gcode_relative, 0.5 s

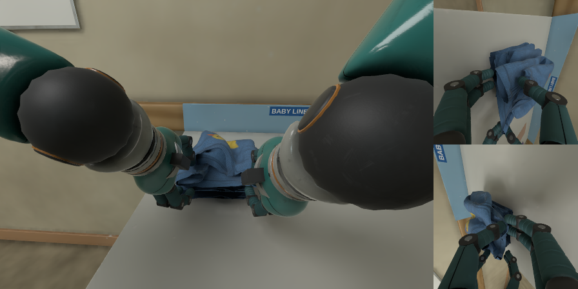R 477 -66 874, 75 8 -66, -65 -9 -75, 0, tips 0 -7 144, 12 6 145, -12 7 146. L 512 56 869, 70 -20 -68, 66 -18 73, 39, tips 0 29 146, 12 -28 146, -12 -28 147. Base. Head 0 24. Camera 200 0 1072, 91 0 -41, 0 -100 0

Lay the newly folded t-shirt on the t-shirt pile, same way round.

T2 G91 G1 X7.2 Y-0.4 Z0.2 A0.0 B0.0 C0.0 S35.4
T2 M100 (thumb) 0.0 -4.0 -1.3
T2 M100 (index) 0.0 2.0 -0.7
T2 M100 (middle) 0.0 2.1 -0.5
